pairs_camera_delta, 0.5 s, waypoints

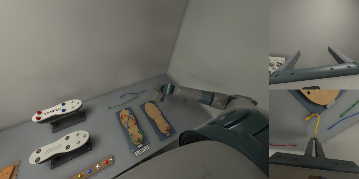R 212 4 925, -5 2 100, -88 -48 -4, 10. L -626 142 203, -37 -65 67, 88 -47 3, 128. Base. Head -27 49. Camera 1602, 0 -66 -75

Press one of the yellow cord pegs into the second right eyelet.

R: position x=+6 y=+57 z=-87 rotation rx=-20.0 ry=-2.1 rz=+42.2 grip=-10 | L: position x=-1 y=+0 z=+1 | base forward=+0 left=+0 turn_left=+0.0
